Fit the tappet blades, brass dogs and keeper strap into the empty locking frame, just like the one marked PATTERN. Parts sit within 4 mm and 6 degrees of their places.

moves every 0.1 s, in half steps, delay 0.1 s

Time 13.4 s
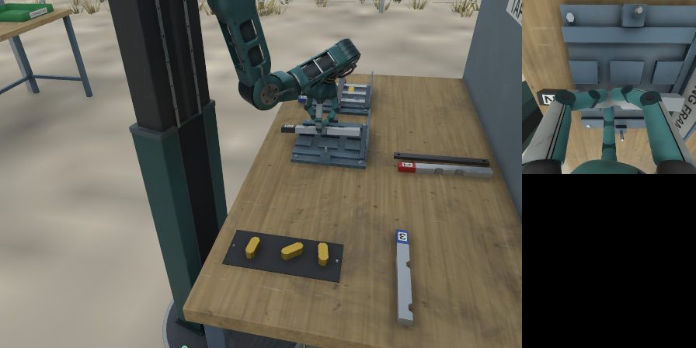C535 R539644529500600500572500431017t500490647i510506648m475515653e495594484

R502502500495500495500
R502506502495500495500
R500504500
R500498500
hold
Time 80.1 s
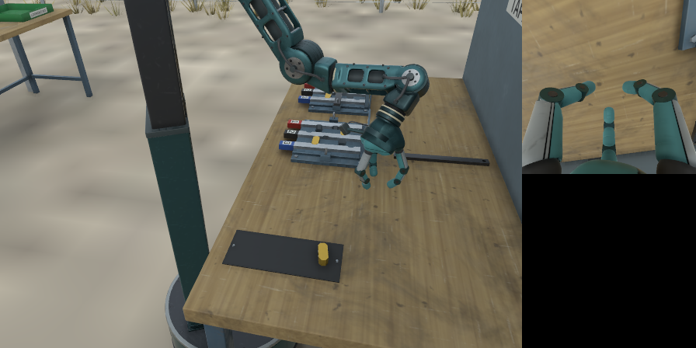C535 R564644451500600500587500549048t500467652i528516652m472516653e521581491

R498506498500502498500
hold
hold
hold
B500500497
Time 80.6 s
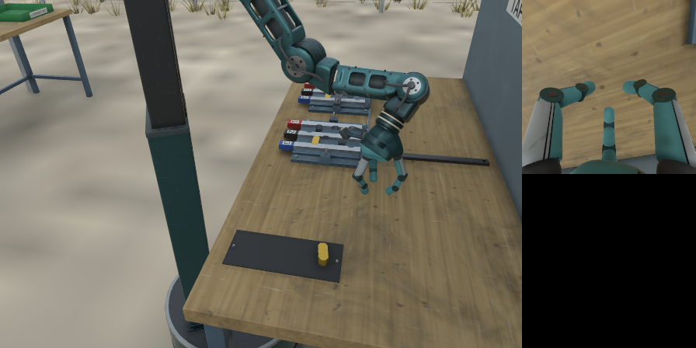C535 R564646450500600500589500545048t500467652i528516652m472516653e522580490

B502500487
R500500502 B504500472
R500500500 B507500458
B508500447
R501502496 B510499438
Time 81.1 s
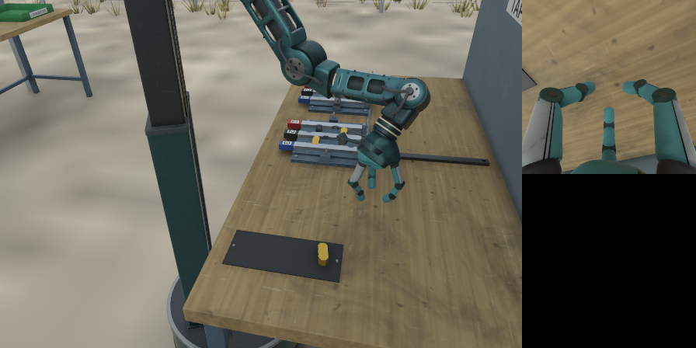C535 R560646441501600500593500537048t500467652i528516652m472516653e522580485

B511499432
B511499428
B511499427
R498498500 B511499430
B510499435
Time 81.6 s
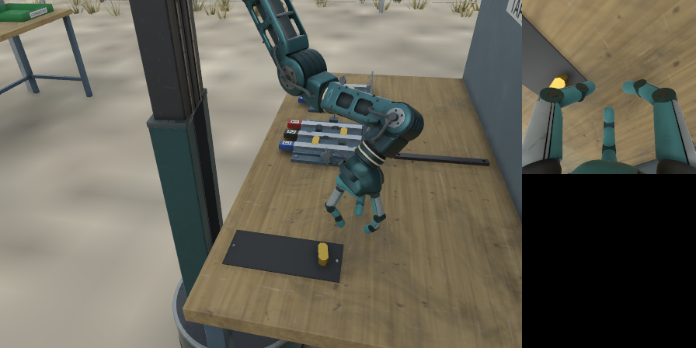C535 R543646416500600500599500511048t500467652i528516652m472516653e519580470

B509499443
B507500453
R500500502 B505500466
B503500479
B502500492
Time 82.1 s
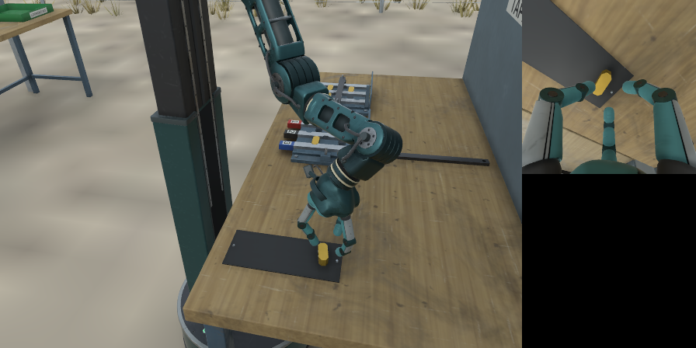C535 R529646403500600500600500493048t500467652i528516652m472516653e514580459

R502500502
hold
hold
hold
hold
hold
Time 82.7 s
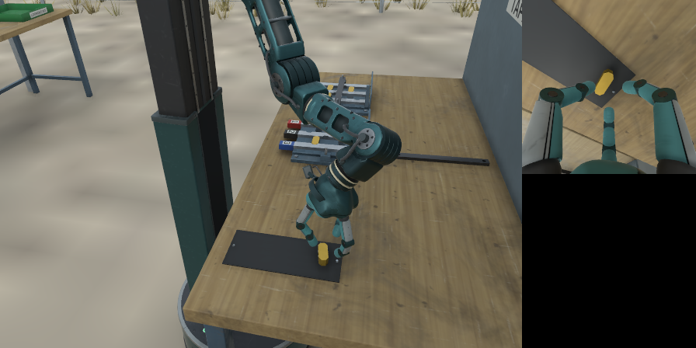C535 R529646403500600500600500492048t500467652i528516652m472516653e514580459

R500502502
R501510504
R501516504
R500512502
hold
hold
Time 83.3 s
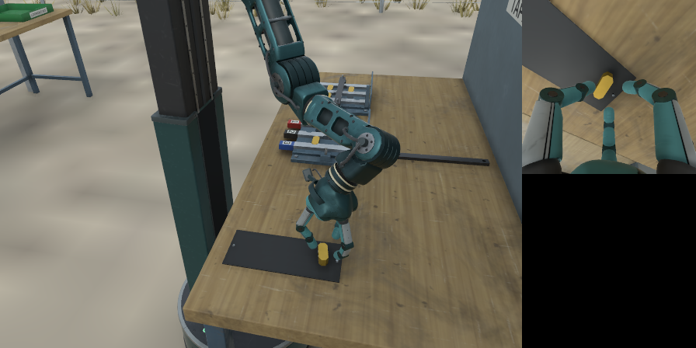C535 R529648403500600500600500492048t500467652i528516652m472516653e514580459

hold
hold
R498504498500500502500
R498512498
R500518500
R500520500t500503500i498499500m502499500
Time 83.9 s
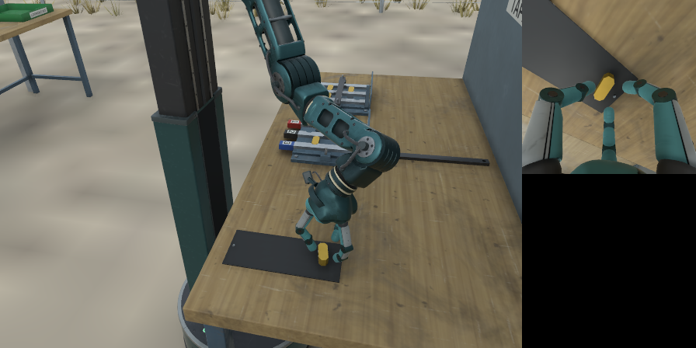C535 R528650403499600500600501492048t500467652i528516652m472516653e515580458

R500516500t500503499i497498499m504498499
R500510500t500508498i491495497m510494497
R500504500t500501500i499499500m502499500
R500502500t500504499i495497499m505497498
Rt500497501i503502502m496503501
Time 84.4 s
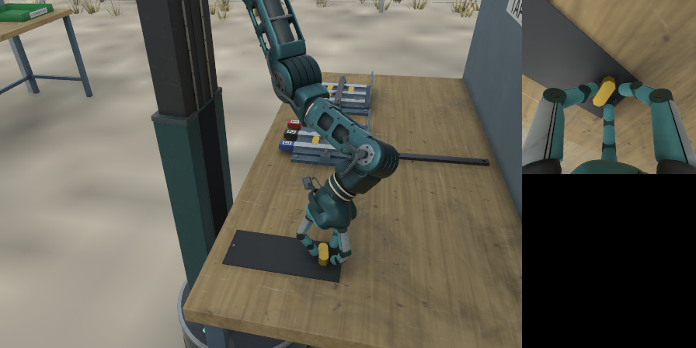C535 R528653403499600500600501492036t500473651i523513651m478513651e515579457

Rt500503501i499499501m502499501
Rt500498501i498499501
hold
Ri496498500m504498500
Rt500499500i496498500m504498500
Ri496498500m504498500
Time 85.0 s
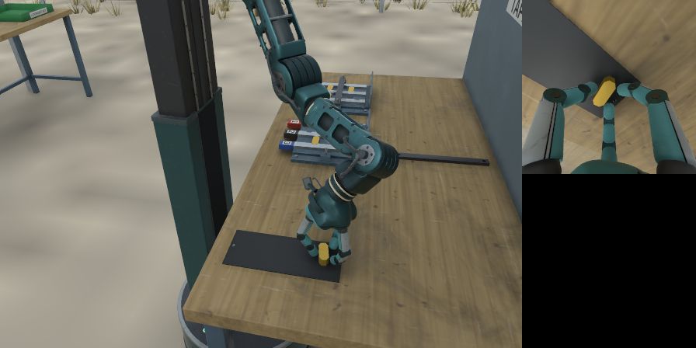C535 R528653403500600500600500492033t500471652i520511652m481511652e515579457

Ri496498500m504498500
Ri496498500m504498500
Ri496498500m504498500
Ri496498500m504498500
Ri496498500m504498500
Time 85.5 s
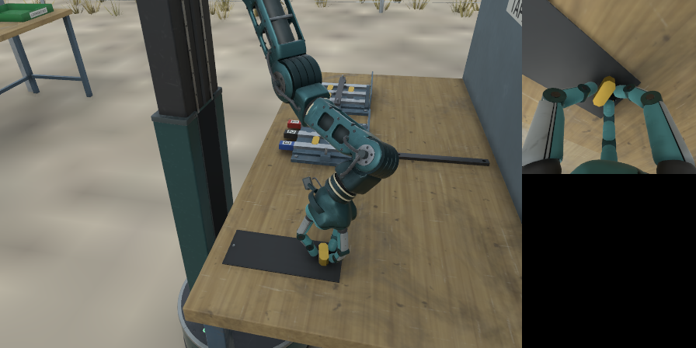C535 R529653403500600500600500492025t500471652i514508652m486508653e515579457

Ri496498500m499500500
Ri496498500m499501500
Ri496497500
Ri499500500m501500500
Rt500508498i491495495m510494495
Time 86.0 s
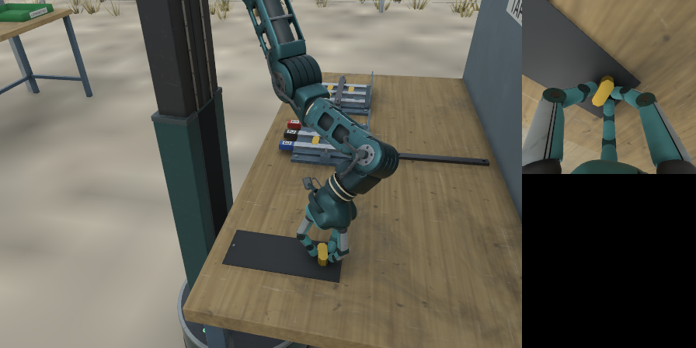C535 R528653403499600500600500492021t500471652i510506653m487508653e515579457

Rt500515494i483490488m518489489
Rt500520491i478487483m522487484
R500496500t500520491i481489486m516491489
R500492500m518490488
R500484500t500521491i482489487
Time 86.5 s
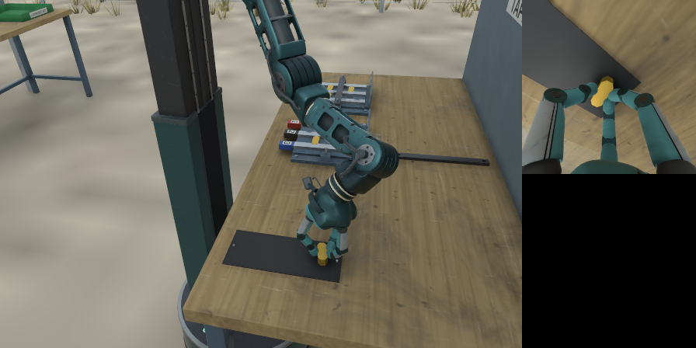C535 R528653403500600500600500492011t500472652i506503650m494504649e515579457

R500474502i482489487
R500472500
R500480500
R500488500
hold
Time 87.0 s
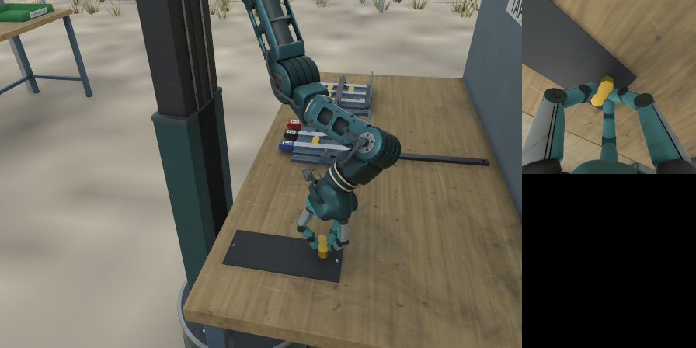C535 R529648403500600500600500492011t500472652i506503650m494503649e514580458

Rt500520491i483489487m517490487
Ri483489487
Ri483489487
R501492504t500521491i483489488
R499478506i484489488
R503464510496490499500i484489488
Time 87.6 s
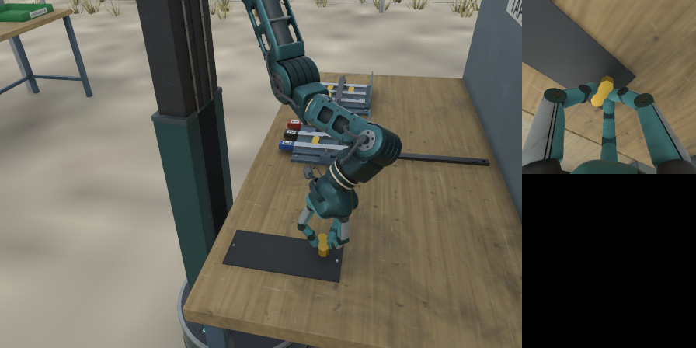C535 R529646403500600500600500492011t500472652i506503650m494503649e514580459

R511454509487478496500i484489488
R515460532485468496500i484489488
R514478569490460499500i484489488
R510492602494454503500i484489488
R509496624497452505500i485489489m517489487
